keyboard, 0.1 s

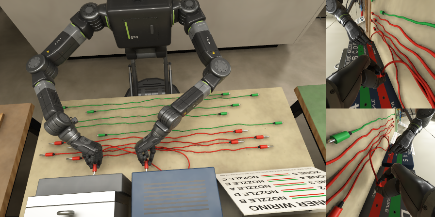R -294 831 184, 4 71 -71, 100 0 5, 3, tips 15 34 125, 16 59 126, 6 45 62, -10 43 56, -22 42 51. L -83 834 196, 5 71 -71, 100 -1 7, 2, tips 15 -36 125, 15 -61 126, 7 -45 62, -11 -44 55, -22 -42 51. Base. Camera 887, -2 88 47, 100 2 0

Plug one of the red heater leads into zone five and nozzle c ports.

R> s1 i1 x3 L> s1 k1 q1 x2
